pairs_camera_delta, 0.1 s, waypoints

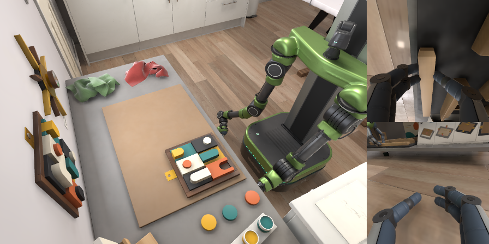R 242 152 1817, -62 75 -23, -76 -49 43, 22, tips 0 -20 145, 12 19 146, -12 19 146. L 159 560 1393, -15 45 88, -91 29 -30, 22, tips 0 18 145, 12 -22 145, -12 -20 147. Base. Camera 1542, -1 -65 -76

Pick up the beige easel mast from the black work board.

R: position x=+0 y=+0 z=+0 rotation rx=+0.2 ry=-0.1 rz=-0.2 thumb thumb_x=+0 thumb_y=+0 thumb_z=+0 index index_x=+0 index_y=+0 index_z=+0 middle middle_x=+0 middle_y=+0 middle_z=+0 | L: position x=+8 y=-3 z=+3 rotation rx=+0.0 ry=+0.1 rz=+0.1 grip=-16 thumb thumb_x=+0 thumb_y=-12 thumb_z=-4 index index_x=+0 index_y=+7 index_z=-2 middle middle_x=+0 middle_y=+16 middle_z=-5 | base forward=+0 left=+0 turn_left=+0.0
